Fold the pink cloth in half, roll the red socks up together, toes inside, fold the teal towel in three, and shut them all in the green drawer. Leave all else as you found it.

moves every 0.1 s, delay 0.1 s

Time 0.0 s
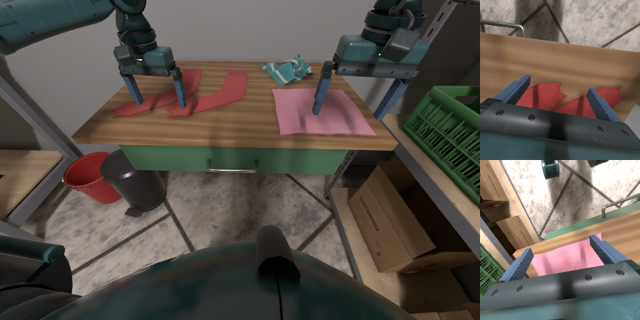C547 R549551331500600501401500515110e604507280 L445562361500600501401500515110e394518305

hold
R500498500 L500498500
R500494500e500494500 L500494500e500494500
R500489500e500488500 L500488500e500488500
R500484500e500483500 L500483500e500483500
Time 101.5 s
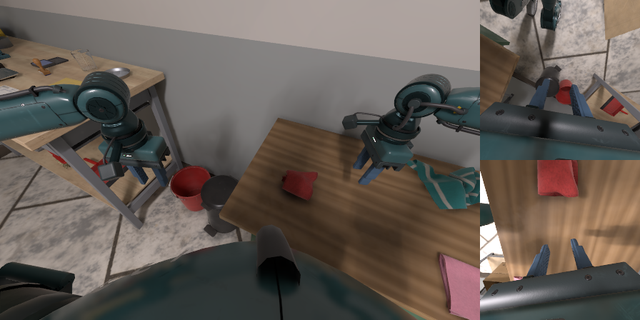C547 R575592325500600500516500599042e622531266 L445589317500600500401500512040e375539288

hold
R494501505500503500496 L505501509501501499497
R488502511502506501500 L510503520503503498500
R479503519504510502500 L518505535506505496500
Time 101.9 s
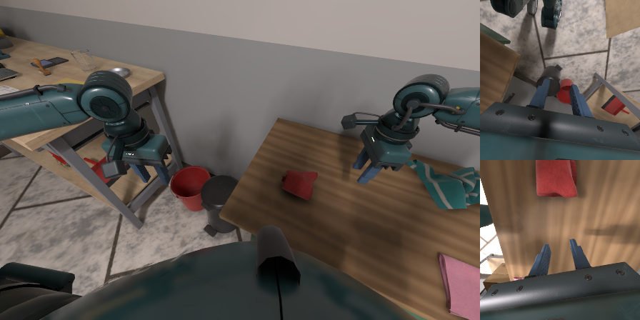C547 R572593327499600502520499598038e620531268 L448589321502600502401501514037e377539291

R471504524505514503500e484498524 L525506547508507494500
R466505529506517503500 L530506555510508493500
R465505530507517503500 L531507558511508493500
R464505530507517504500 L532507560512508493500e525507524
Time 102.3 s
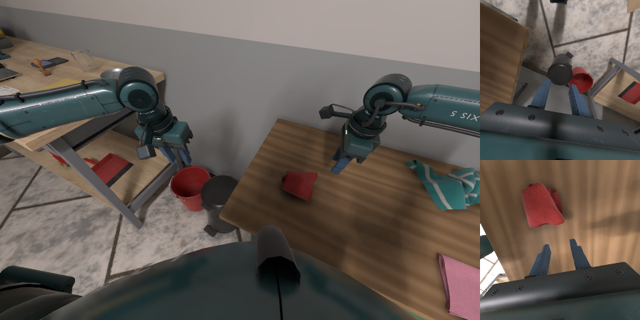C547 R558595338496599510543492590038e613531279 L460593344512598515404508526037e386543301

R464504531507517505500 L532507560513508493500e525505522
R464504531507517505500 L532507560513508494500e527508521
R464504531507517506500 L532507559513508494500e529509520
R464505530507517506500 L532507560514508494500e531510519
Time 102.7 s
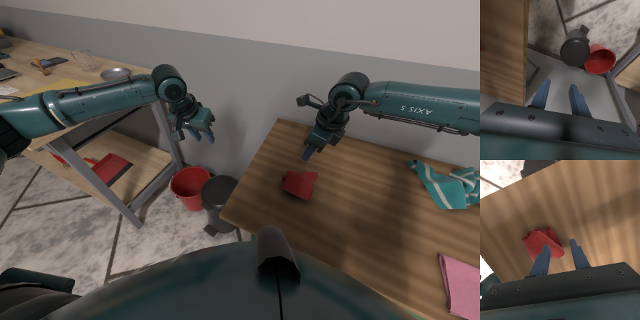C547 R543597352492597521565489575038e602533290 L473595369523593530408510539037e398545310

R464505530507517507500 L532507560514508494500e533510518
R464505530507517507500 L531507560514507495500
R465505531506516507500 L531507560514507495500
R466503530506515508500 L530506557513507496500
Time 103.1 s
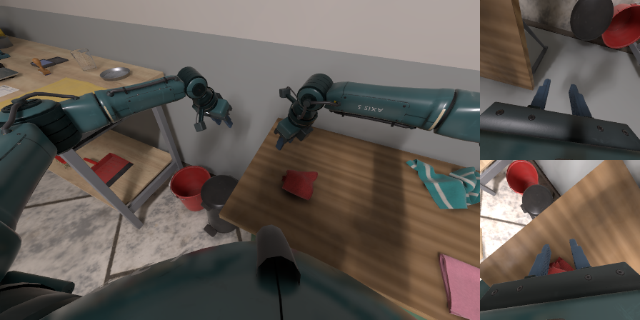C547 R527599365489594532583491556038e589536298 L487598395534583544414508551037e414550318

R469503526505514507500 L528506552512506496500
R477502520504511505500e477502510 L522504539510504497500
R484502513503507504500 L514503526507502498500
R493501507502503502500 L506500514504501499500
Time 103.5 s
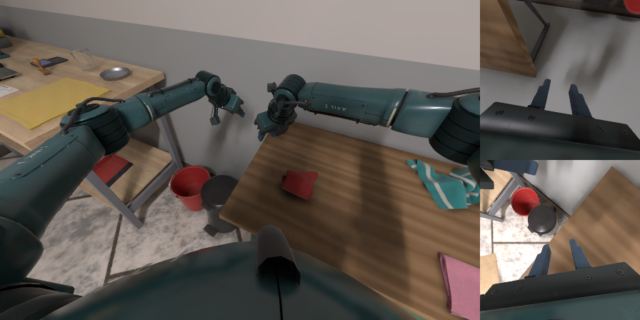C547 R516600373486591539591496541038e579538302 L496600412540576552418504557037e431554321

R498500502
hold
hold
hold
hold
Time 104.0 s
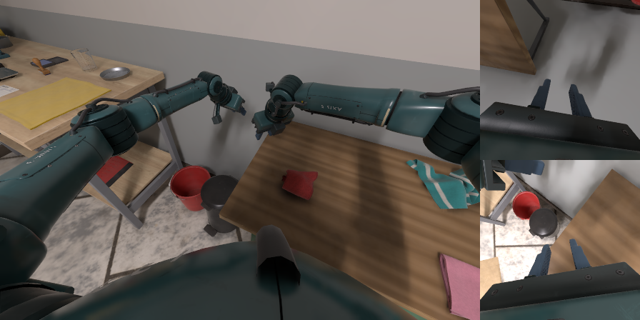C547 R516600374486591539592497540038e578538303 L497600413540575553418504557037e433554321

B500499498
B501495493
B501490486
L502500500 B501485478
B501480471
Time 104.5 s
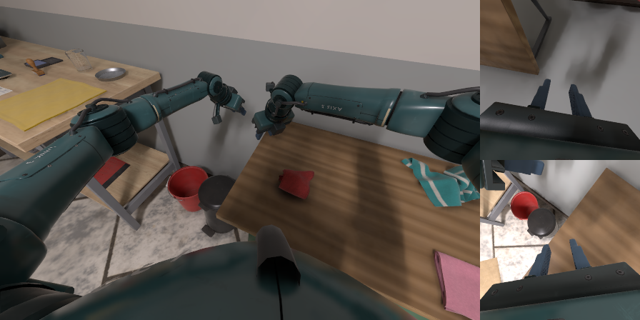C547 R516600374486591539592496540038e580538302 L497600413541575553418504557037e435554322

B501476464
B502472459
B502469454
B502466450
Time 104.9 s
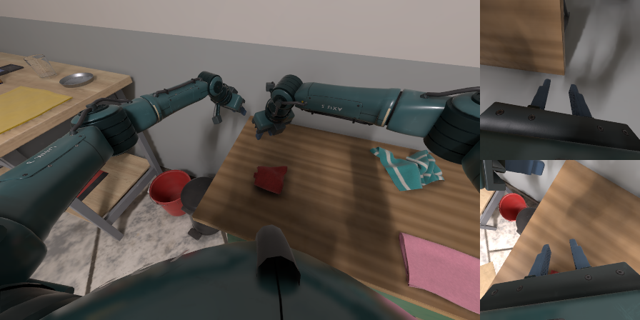C547 R516600374486591539592496540038e582538301 L497600413541575553418504558037e436554322

B501464447
B501463446
B501463446
B502464447
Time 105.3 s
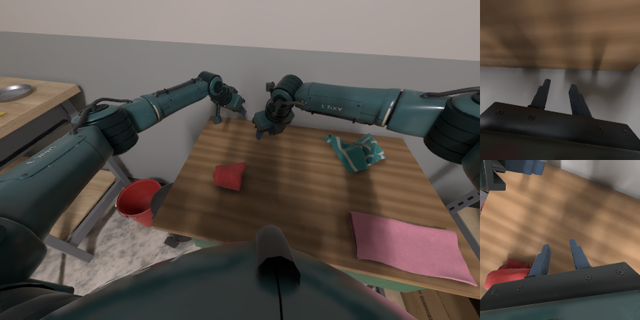C547 R516600374486591539592497540038e582538301 L497600413540575553418504557037e437554322

B502465448
B502467450
B501469454
B501472460
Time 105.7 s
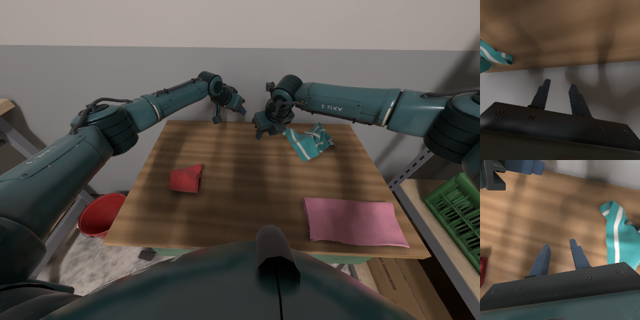C547 R515600374486591539592497540038e581538301 L497600413540575553418504557037e436554322

B501476465
B501481470
B501485478
B501490485
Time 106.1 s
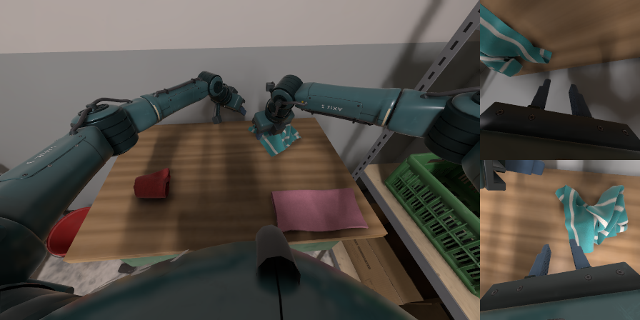C547 R515600374486591539592497540038e579538302 L497600413540575553418503557037e434554322

B501495493
hold
hold
hold
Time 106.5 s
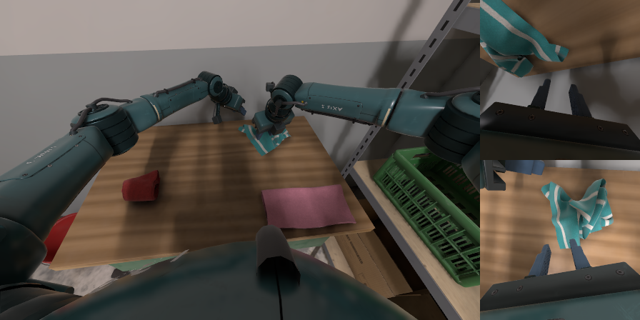C547 R516600374486591539592497540038e578538303 L497600413540575553418504557037e433554321

hold
R500504500 L501504500
R500510500 L501510501
R500518500 L502518501500501500500
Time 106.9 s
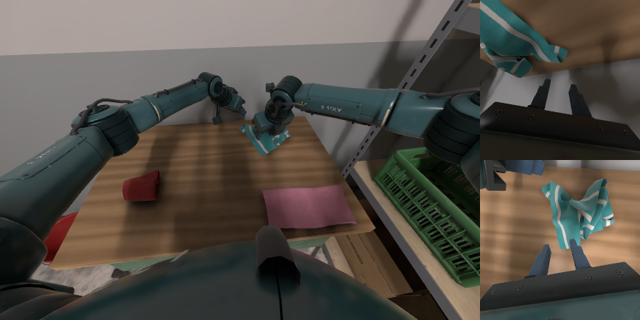C547 R516602374486591539592497540038e578539303 L497602413540575553418504557037e434555321

R500524500501501500500 L502524501
R500528500 L503527501500501500500
R499528500500501500500 L503526502501501500500
R499524500500501500500 L503524502
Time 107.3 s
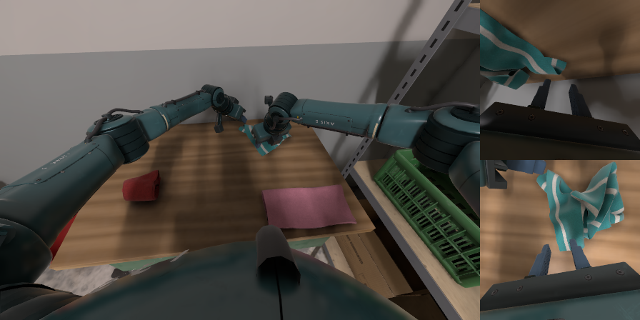C547 R515613374487591540592496539038e577545303 L498613414541575552419503559037e439560320

R500520500 L502520501500501500500
R501516500 L501515500
R500511501 L500512500
R499508500 L500509500
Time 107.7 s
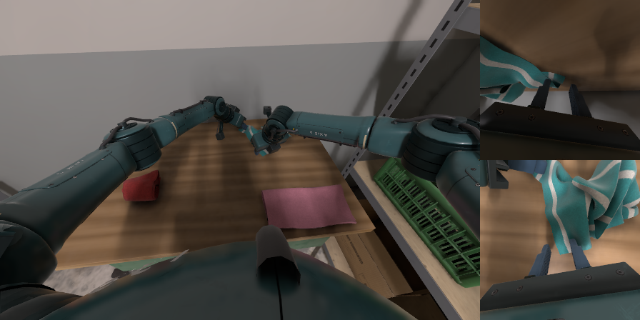C547 R515620374487591540592496538038e575549303 L499620414542575552420503560037e443563319

R500505500 L500505500
hold
hold
R502503500500500500462 L501505499500500500463
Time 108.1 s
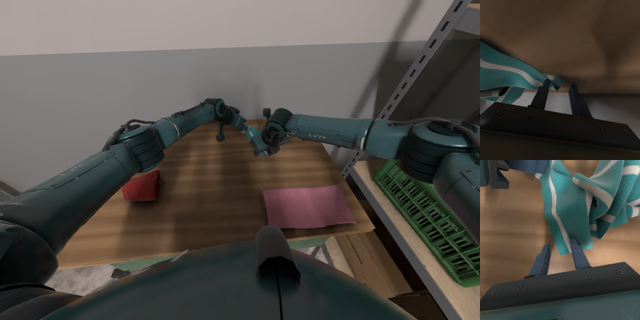C547 R515621375487591540592496538038e575550303 L499620414542574552420504560037e444563319

R504503501 L503505498
R506503502 L503505497
R506503503 L503505496
R506503503 L503505496
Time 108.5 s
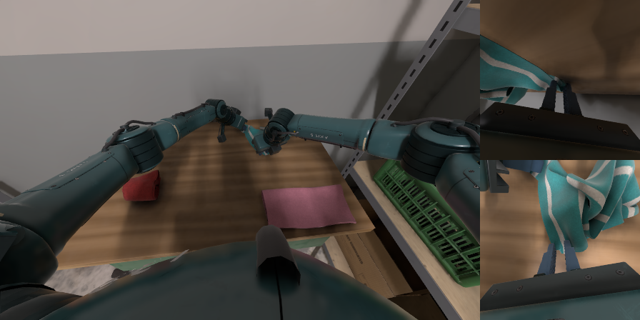C547 R517621375487590541592496538008e576549303 L501620413543573553420504560006e443564319

R506503502 L503505496
R504504501 L503506497
R503504501
hold
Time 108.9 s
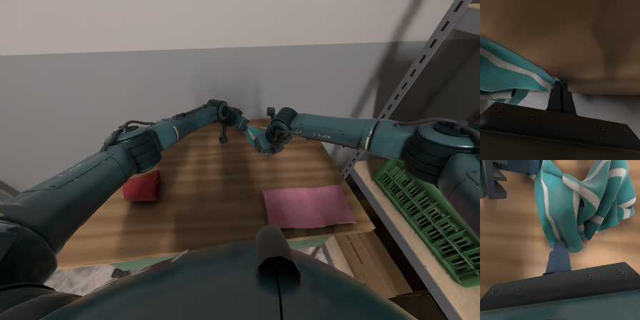C547 R519621376486590541592496538000e577550303 L502620413543573553420503560002e443564319

hold
R501499500500500500538
R501496500500500499500
R497490499500501497500
R493487498501501495500
